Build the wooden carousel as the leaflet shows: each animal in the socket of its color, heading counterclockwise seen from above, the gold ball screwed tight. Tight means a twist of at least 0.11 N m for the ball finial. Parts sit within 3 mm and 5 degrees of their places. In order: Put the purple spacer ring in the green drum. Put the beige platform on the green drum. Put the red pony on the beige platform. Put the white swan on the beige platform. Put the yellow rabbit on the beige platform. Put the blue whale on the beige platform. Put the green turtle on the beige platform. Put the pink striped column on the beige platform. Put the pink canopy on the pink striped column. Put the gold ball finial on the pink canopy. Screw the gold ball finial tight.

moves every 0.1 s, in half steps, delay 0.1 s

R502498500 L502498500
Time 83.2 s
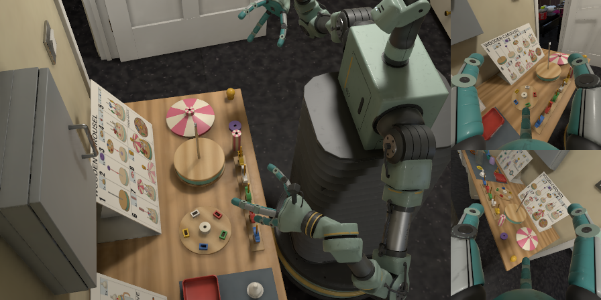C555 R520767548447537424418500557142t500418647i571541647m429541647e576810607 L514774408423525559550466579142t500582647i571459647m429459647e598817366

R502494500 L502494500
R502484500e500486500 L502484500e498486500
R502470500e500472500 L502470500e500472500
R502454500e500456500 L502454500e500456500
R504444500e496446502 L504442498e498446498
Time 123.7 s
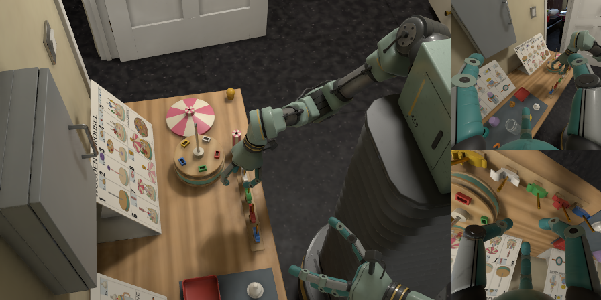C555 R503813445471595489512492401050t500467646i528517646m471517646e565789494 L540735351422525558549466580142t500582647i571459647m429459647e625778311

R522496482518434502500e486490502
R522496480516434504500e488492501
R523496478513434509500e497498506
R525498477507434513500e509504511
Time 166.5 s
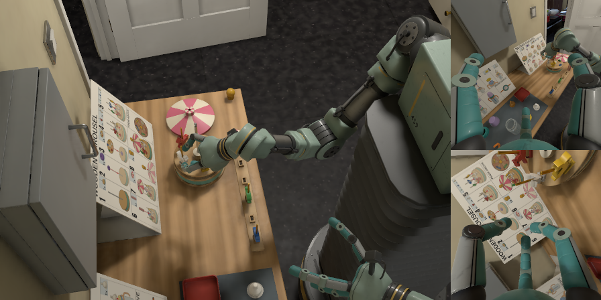C555 R469792446430568523525553419030t500464647i515508647m485508647e564786462 L540735350422525558549466580142t500582647i571459647m429459647e625778311

R494526447542422521500
R509534451543412515500
R527538455541406511500
R555538456536402504500
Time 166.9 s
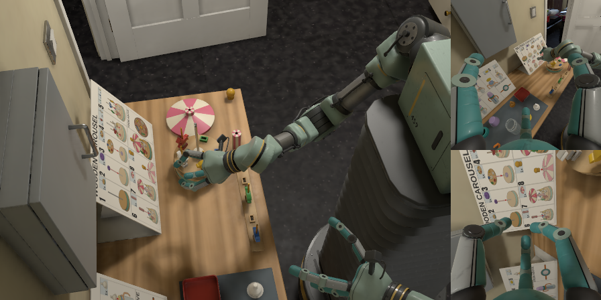C555 R466796436416554505545574450030t500464647i515508647m485508647e563788480 L540735350422525558549466580142t500582647i571459647m429459647e625778311

R583536455528400497500
R612528456514410485500
R630518456503426474500
R638514457492448459500
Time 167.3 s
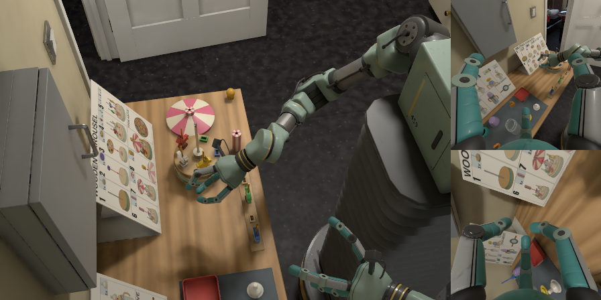C555 R479803426424556468561579496030t500464647i515508647m485508647e561784503 L540735351422525558549466580142t500582647i571459647m429459647e625779311

R638514457492466449500e496488522
R631520460494486441500
R621526463501498438500
R602532469510510443500
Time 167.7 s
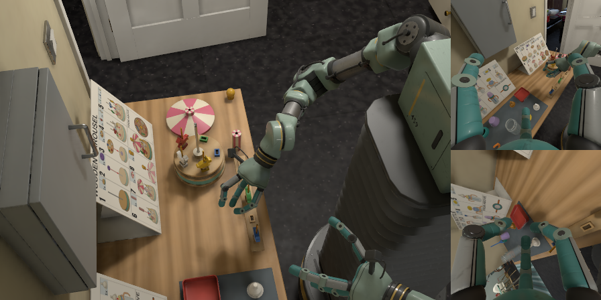C555 R502807419450571451579561509030t500464647i515508647m485508647e561781510 L540735351422525558549466580142t500582647i571459647m429459647e625779311

R579534475515514451500
R552528482516514466500
R531520489513512477500
R515508496509506489500
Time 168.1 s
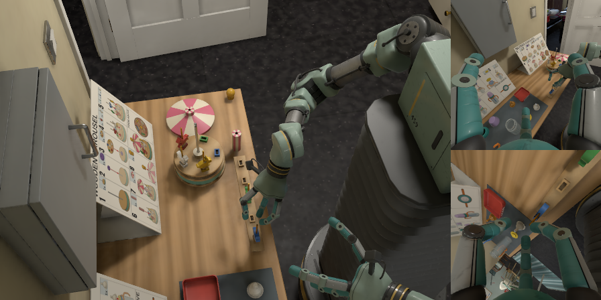C555 R518814414471586459594534506030t500464647i515508647m485508647e558782502 L540735350422525558549466580142t500582647i571459647m429459647e625779311

hold
hold
hold
R502526502498502498500
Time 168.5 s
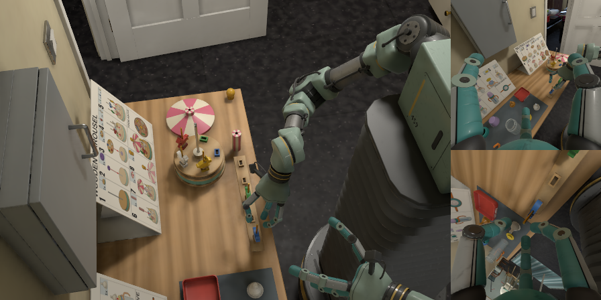C555 R520815413474589463595530505030t500464647i515508647m485508647e557781499 L540735351422525558549466580142t500582647i571459647m429459647e625778311

R502556502
R502578504
R500576504500502500500
R500564504e529524493
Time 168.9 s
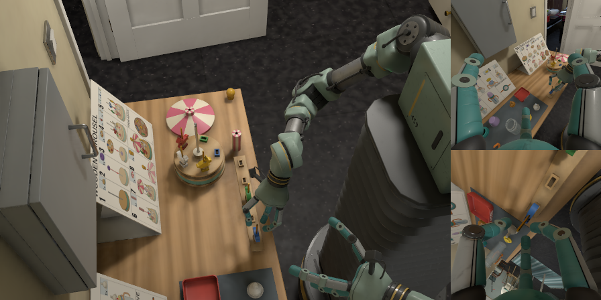C555 R520823413475589463596528504030t500464647i515508647m485508647e560784499 L540735350422525558549466580142t500582647i571459647m429459647e625778311

R500550502
R500540502
R498534502
R500524502
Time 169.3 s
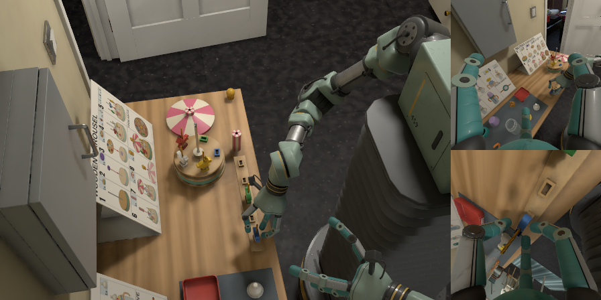C555 R519833413475590463596528504030t500464647i515508647m485508647e564787498 L540735350422525558549466580142t500582647i571459647m429459647e625779311

hold
hold
hold
Rt500508500i496498500m504498500
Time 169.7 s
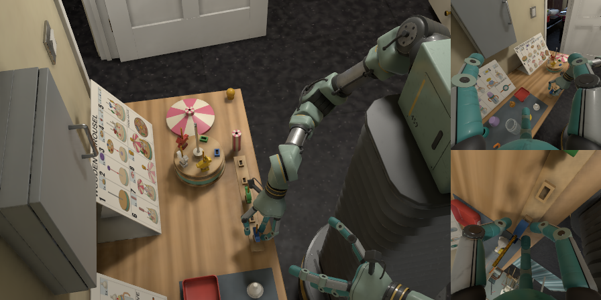C555 R519837413475590463596528504030t500464647i515508647m485508647e565788498 L540735350422525558549466580142t500582647i571459647m429459647e625778311

Rt500505501
Rt500506501
Rt500506501i496498500m504498500
Rt500506500i496498500m504498500
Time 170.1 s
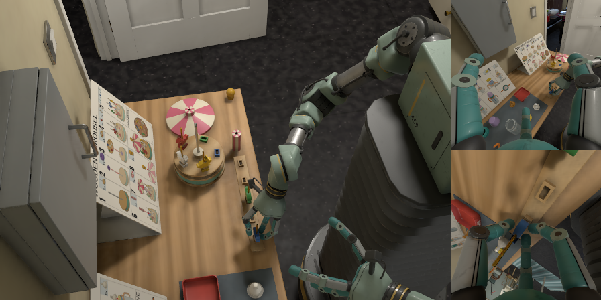C555 R519837413475590463596528504021t500471648i511506647m489506647e565788498 L540735350422525558549466580142t500582647i571459647m429459647e625779311

Rt500507500i496498500m504498500
Rt500508499
Rt500507500
Rt500507500i498498499m503497499
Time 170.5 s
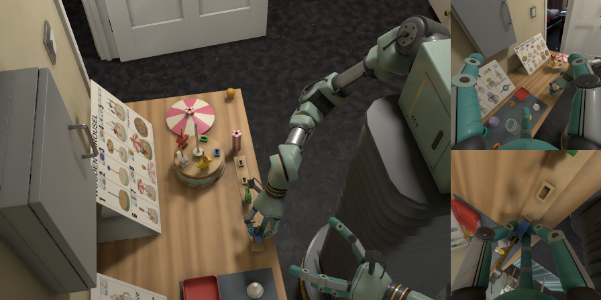C555 R519837413475589463596528504012t500478648i508505647m492506647e565788498 L540735350422525558549466580142t500582647i571459647m429459647e625779311

Rt500507499i497496498m503495498
Rt500509498i496494497m504493497
Ri496493497m504492496
Ri495492497m504491496
R500494502i495491496m504490495
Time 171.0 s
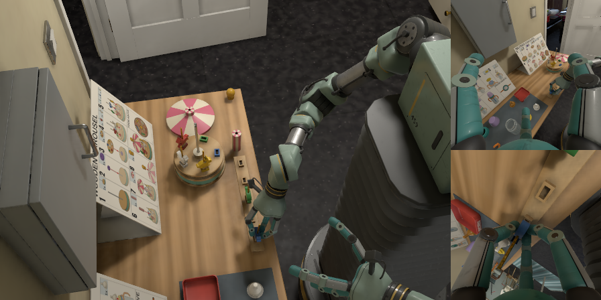C555 R519836413475589463596528504010t500479650i508505647m493506647e565788498 L540735350422525558549466580142t500582647i571459647m429459647e625779311

R500476502
R500454504
R494440517
R486438535
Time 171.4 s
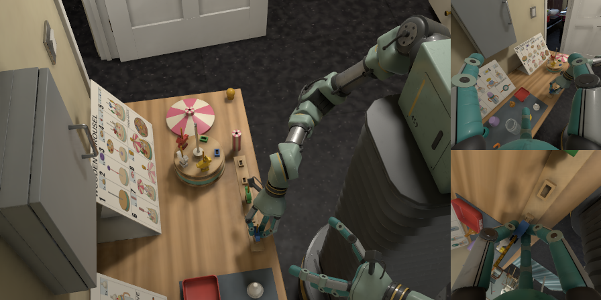C555 R519834413475589463596528504009t500478650i507504647m493504646e564787499 L540735350422525558549466580142t500582647i571459647m429459647e625779311

R475438558500502498500
R469434577498502496500
R464432593498502496500e478454572
R461430598498502496500e481448576
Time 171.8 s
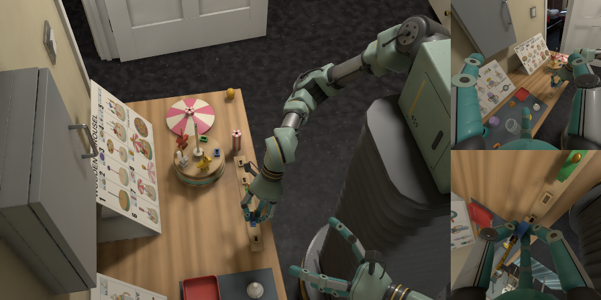C555 R515823421475590463596528503009t500478651i507503647m493503646e560782506 L540735350422525558549466580142t500582647i571459647m429459647e625779311

R458434602498502496500e486446575
R456440606499502494500e488442575
R456452610499504494500e496446574
R453464614499504494500e502452569
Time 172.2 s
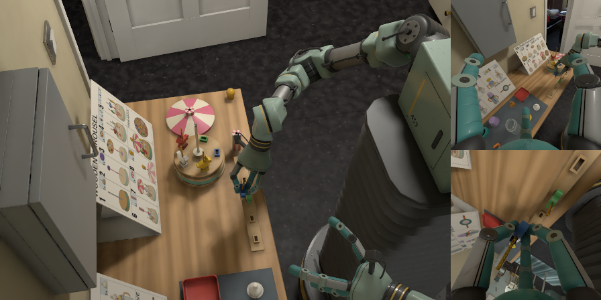C555 R508812439477590463597525501009t500478651i507503647m493503646e557773520 L540735351422525558549466580142t500582647i571459647m429459647e625778311

R453480616
R451494617498502496500
R451508617498502496500
R453520616498502496500
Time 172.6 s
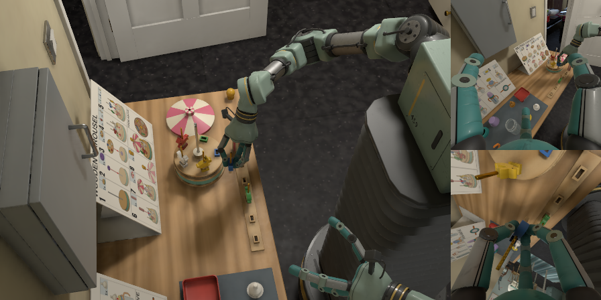C555 R500808458479590462598522499009t500478651i507503647m493503646e559765532 L540735351422525558549466580142t500582647i571459647m429459647e625779311

R456526608498504496500
R461530594
R475536566500502498500
R486538539
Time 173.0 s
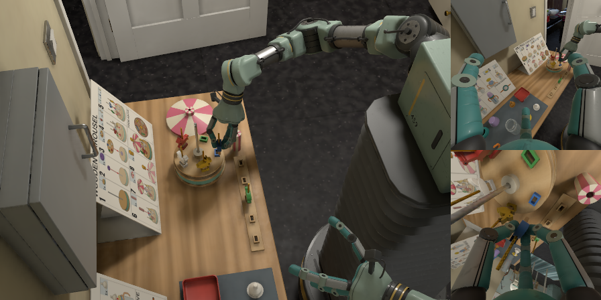C555 R492812477481590462598519498009t500478651i507503647m493503646e562762538 L540735351422525558549466580142t500582647i571459647m429459647e625779311

R496530514
hold
hold
hold
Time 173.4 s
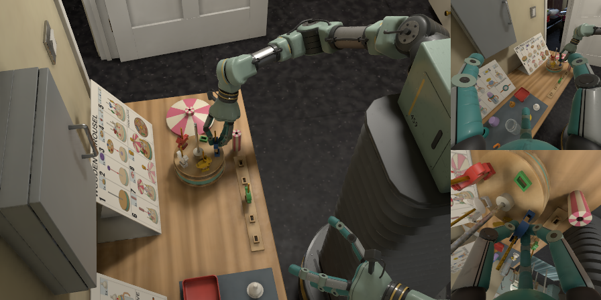C555 R490818482482591462598519498009t500478651i507503647m493503646e563763537 L540735351422525558549466580142t500582647i571459647m429459647e625779311

hold
hold
hold
R502496498
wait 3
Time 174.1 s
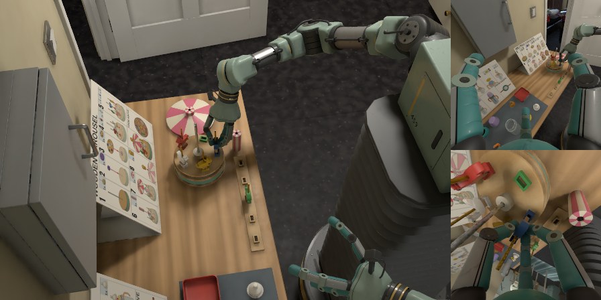C555 R490818482482591462598519497009t500478651i507503647m493503646e563763537 L540735351422525558549466580142t500582647i571459647m429459647e625779311

R504502502500496500500
R504504504502492502500
R504508502
R504506498
R502506496500498500500
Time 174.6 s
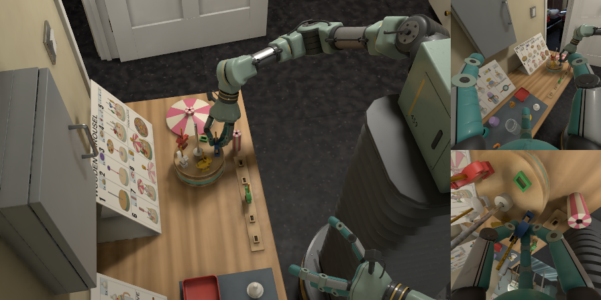C555 R490819482482591462598520501009t500478651i507503647m493503646e563763537 L540735351422525558549466580142t500582647i571459647m429459647e625779311

R503504494
R502504496
R502504498
hold
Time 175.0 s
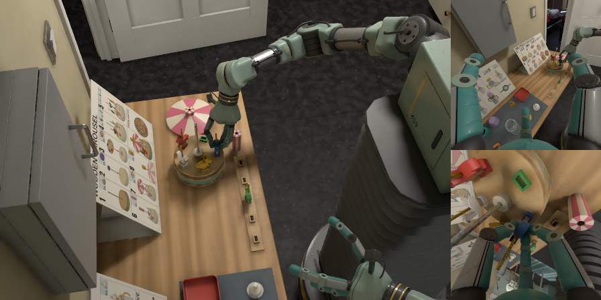C555 R490820481483591462598520502009t500478650i507503647m493503646e563764537 L540735351422525558549466580142t500582647i571459647m429459647e625779311

hold
hold
hold
hold
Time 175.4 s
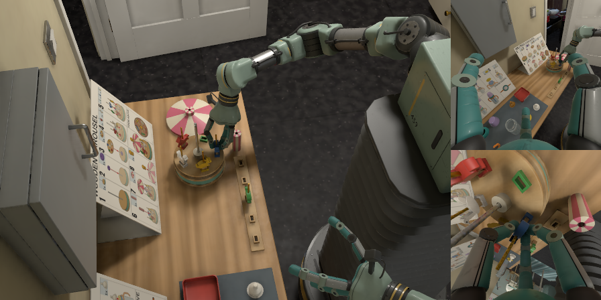C555 R490821481483591462598519502009t500478651i507503647m493503646e563764536 L540735351422525558549466580142t500582647i571459647m429459647e625779311

R502500500
R502504500
R502506500
R502504498500502500500
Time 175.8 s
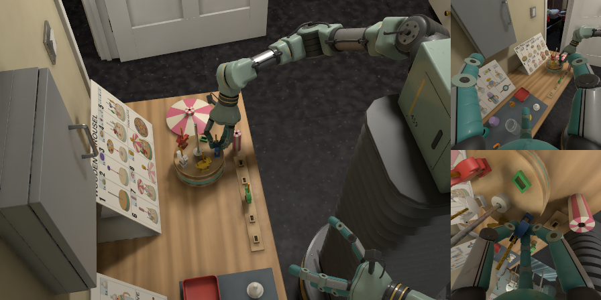C555 R490821481483591462598519502009t500478651i507503647m493503646e563765536 L540735351422525558549466580142t500582647i571459647m429459647e625779311

R503500494500508500500
R503498488500516500500e505512492
R504498482500528500500
R505498476500538500500
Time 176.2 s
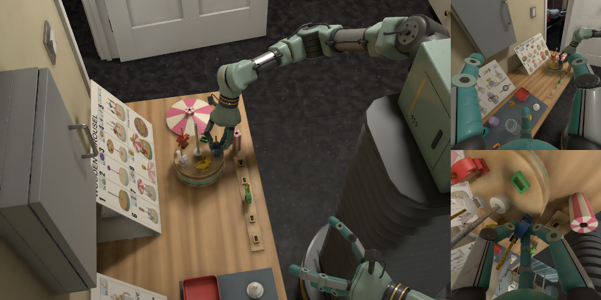C555 R490822481481591463598519498009t500478651i507503647m493503646e563765536 L540735351422525558549466580142t500582647i571459647m429459647e625779311

R503498472500544500500
R501496470500546502500
R499496470500546502500
R497498472500546500500
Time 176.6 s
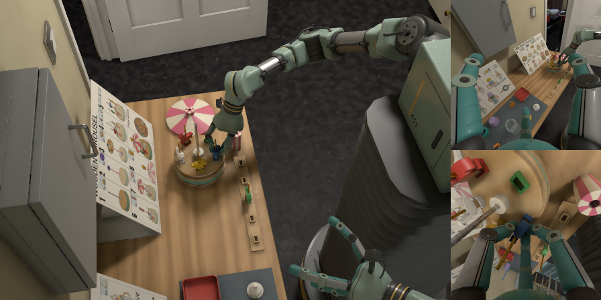C555 R490822476473591468595519474009t500478651i507503647m493503646e565768534 L540735351422525558549466580142t500582647i571459647m429459647e625779311

R495498471500546500500
R491498473500546500500
R491496473500546500500
R489496475500548500500
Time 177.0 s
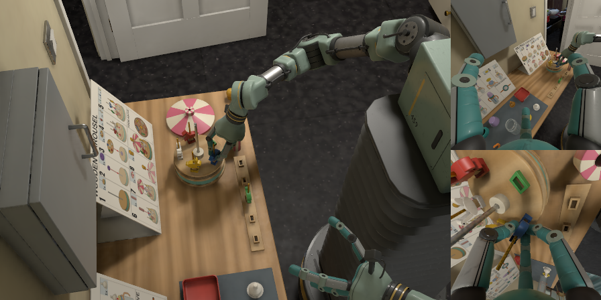C555 R489822472465591477584520449009t500478651i507503647m493503646e564771530 L540735351422525558549466580142t500582647i571459647m429459647e625779311

R487496474500548500500
R485496476500546500500e484524444
R482498478500546500500
R482498480500546502500
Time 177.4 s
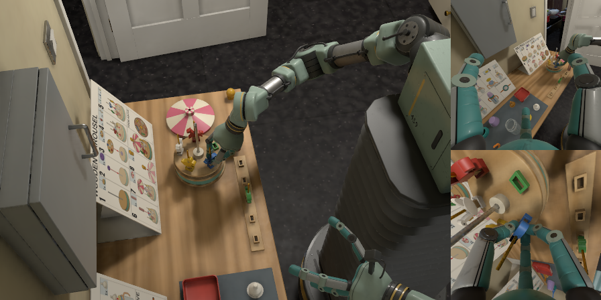C555 R486822468460591488567519428009t500478651i507503647m493503646e561775522 L540735351422525558549466580142t500582647i571459647m429459647e625779311

R482498480500546502500
R482496482500544500500
R483496486500538500500
R487496491500530500500
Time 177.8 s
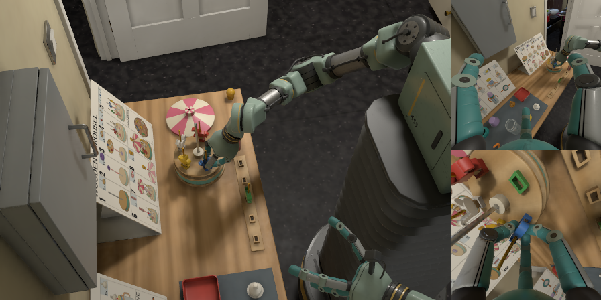C555 R482822464458591499544519413009t500478651i507503647m493503646e558778512 L540735351422525558549466580142t500582647i571459647m429459647e625779311

R492496495500518500500
hold
hold
hold
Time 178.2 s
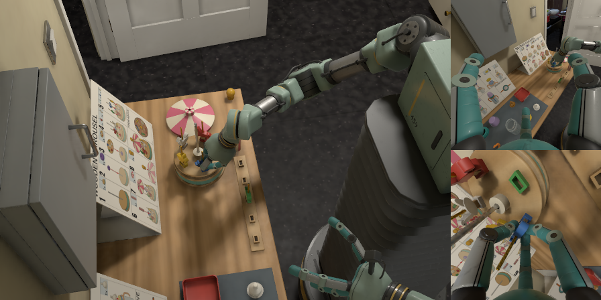C555 R480822463459591505532519407009t500478651i507503647m493503646e556778507 L540735351422525558549466580142t500582647i571459647m429459647e625779311

R502498500t500495499i504502500m496502500
Rt500496499
Rt500496499
Rt500496499i504502500m497502500
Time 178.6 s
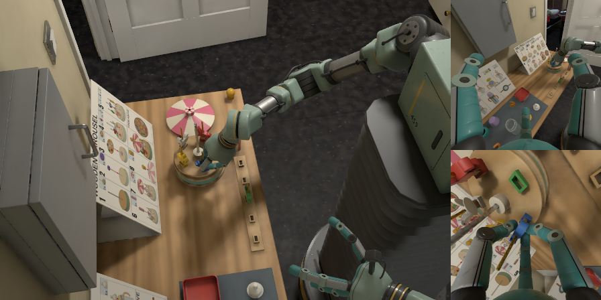C555 R480822463459591505532519407014t500474650i509504646m491504646e556778507 L540735351422525558549466580142t500582647i571459647m429459647e625779311

Rt500496499i503503500m497503500
Rt500496499i503503500m496503501
Rt500496498i503503500m497503501
Rt500496498
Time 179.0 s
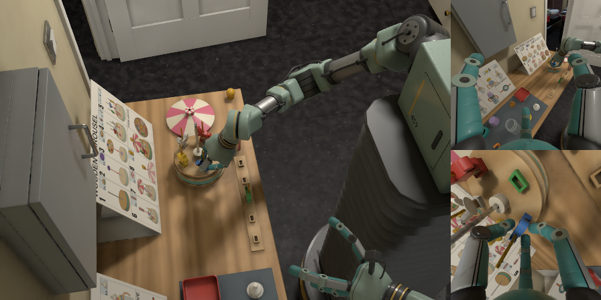C555 R480822463459591505532519407023t500470649i513507647m487507646e556778507 L540735351422525558549466580142t500582647i571459647m429459647e625779311

Rt500495499m499501500
hold
Rt500498500
hold
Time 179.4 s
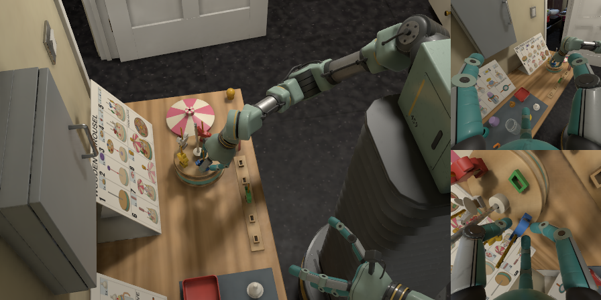C555 R480822463459591505532519407031t500464647i515509646m485508646e556778507 L540735351422525558549466580142t500582647i571459647m429459647e625779311

hold
hold
hold
R502498502
R502498504
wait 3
R502464498
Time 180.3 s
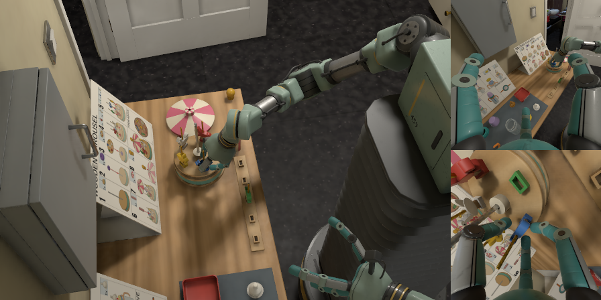C555 R480822463459591505532519407031t500464647i515509646m485508646e556778507 L540735351422525558549466580142t500582647i571459647m429459647e625779311

R503430494
R503394494
R509388493
R528422487500488502500
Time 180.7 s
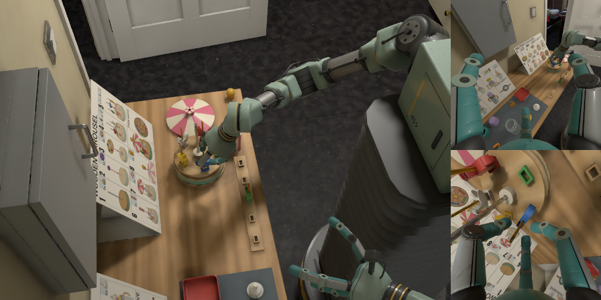C555 R481811462459591505532519407031t500464647i515509646m485508646e554776507 L540735351422525558549466580142t500582647i571459647m429459647e625779311

R547468479502474502500
R555506478504456502500
R552514482504444502500
R548516483504436504500e532510540
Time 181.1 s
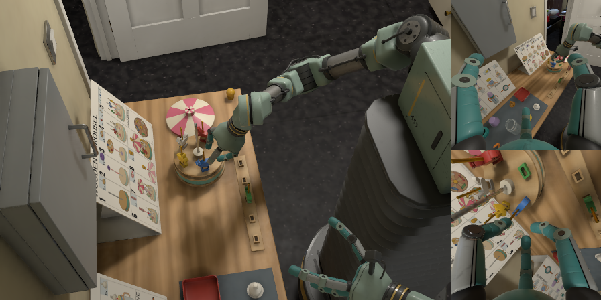C555 R487805458457590499547521414031t500464647i515509646m485508646e554775510 L540735351422525558549466580142t500582647i571459647m429459647e625779311

R550516481504432504500e532510540
R555518478504432504500e532508536
R559518474504432502500e528504535
R563520475504434502500e527504533
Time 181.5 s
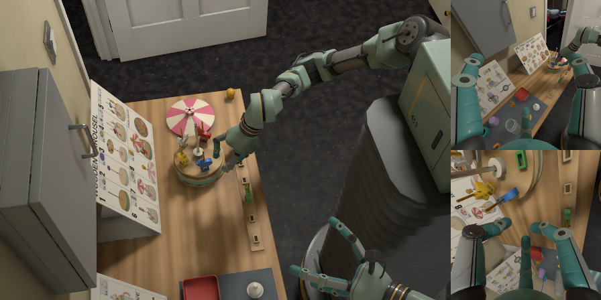C555 R496808454458590484576525440031t500464647i515509646m485508646e560777517 L540735351422525558549466580142t500582647i571459647m429459647e625779311

R563520473504434504500e525504529
R563522475504434504500e523504527
R561520473502434504500e520502520
R557518476502438502500e514500516
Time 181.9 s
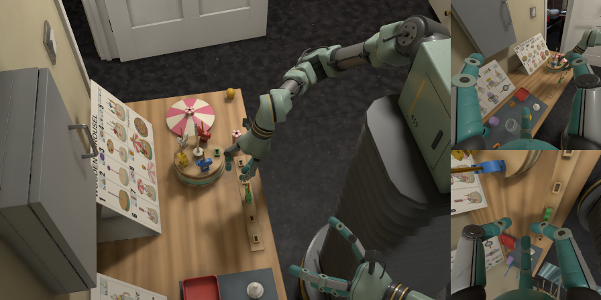C555 R507812449465589471593528475031t500464647i515509646m485508646e564777522 L540735351422525558549466580142t500582647i571459647m429459647e625779311

R549514479502446502500
R532510487502464502500
R517504494
hold
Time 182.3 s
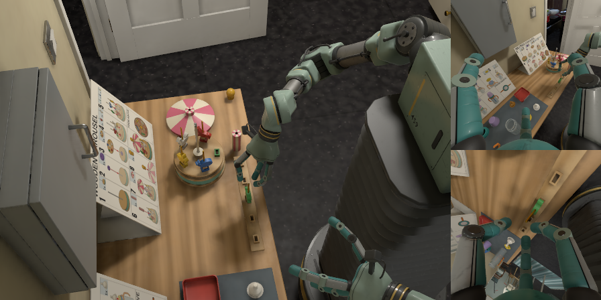C555 R515815446474589463596529503031t500464647i515509646m485508646e567777525 L540735351422525558549466580142t500582647i571459647m429459647e625778311

hold
hold
R502528502
R502558502
R502578500
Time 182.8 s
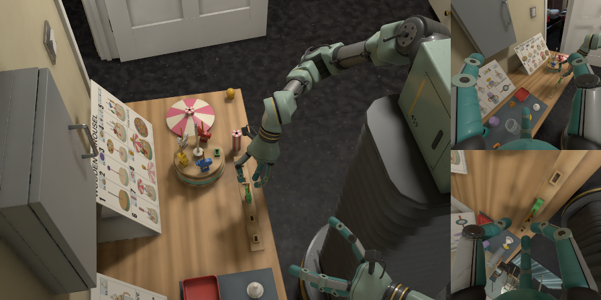C555 R515817445474589463596529504031t500464647i515509646m485508646e567778525 L540735351422525558549466580142t500582647i571459647m429459647e625778311

R500574500500500500500
R500562500
R500552500e520522482
R498542500
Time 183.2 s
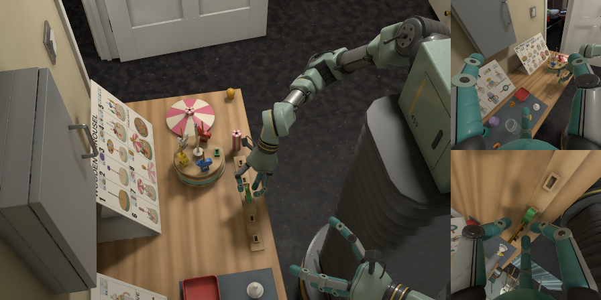C555 R515830445475589463596529504031t500464647i515509646m485508646e572782523 L540735351422525558549466580142t500582647i571459647m429459647e625779311

R498536500
R498522500
R500510502
hold
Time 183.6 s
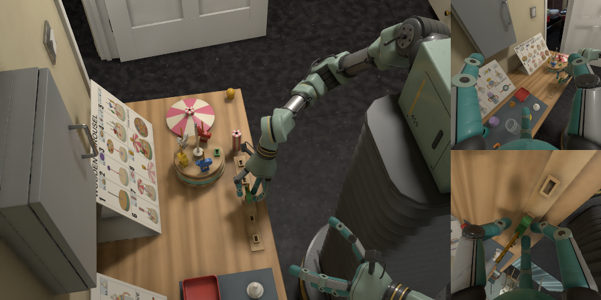C555 R514836445475589463596529504031t500464647i515509646m485508646e574785521 L540735351422525558549466580142t500582647i571459647m429459647e625778311

hold
Rt500508500i497498500m504498500
Rt500505501
R502498502t500506501i497498500
Rt500506501i496498500m504498500
